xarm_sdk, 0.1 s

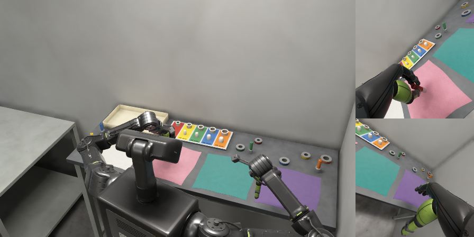R 439 -222 166, 0 0 -100, 100 0 0, 96, tips 15 -12 123, 21 106 124, 4 106 125, -13 107 122, -28 104 102. L 476 257 147, 0 0 -100, -100 -3 0, 6, tips 15 -34 124, 24 -55 125, 6 -56 125, -10 -43 56, -22 -42 51. Base. Camera -520 -522 1172, 67 48 -57, 56 -83 -5
right.set_servo_cartesian([438.9, -221.7, 165.6, -179.8, 0.0, 90.0])
right.set_gripper_position(850)
right.move_thumb(14.9, -12.0, 123.1)
right.move_index(21.1, 105.6, 124.3)
right.move_middle(3.9, 106.3, 125.3)
right.move_ring(-12.6, 106.7, 121.6)
right.move_little(-28.2, 104.3, 102.2)
left.set_servo_cartesian([476.3, 257.3, 147.4, 179.9, -0.3, -88.5])
left.set_gripper_position(53)
left.move_thumb(15.1, -34.4, 123.8)
left.move_index(23.6, -54.6, 124.6)
left.move_middle(5.7, -56.0, 124.6)
left.move_ring(-10.1, -43.3, 55.7)
left.move_little(-21.9, -42.1, 51.0)
base.move(0.0, 0.0, 0.0)

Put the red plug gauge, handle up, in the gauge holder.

right.set_servo_cartesian([438.8, -221.7, 165.7, -179.9, 0.0, 90.0])
left.set_servo_cartesian([485.5, 241.0, 148.9, 180.1, 0.0, -90.3])
left.set_gripper_position(0)
left.move_thumb(16.3, -49.0, 118.8)
left.move_index(22.1, -48.5, 122.4)
left.move_middle(5.5, -49.0, 121.1)
left.move_ring(-10.0, -42.9, 55.7)
left.move_little(-21.5, -41.9, 51.1)
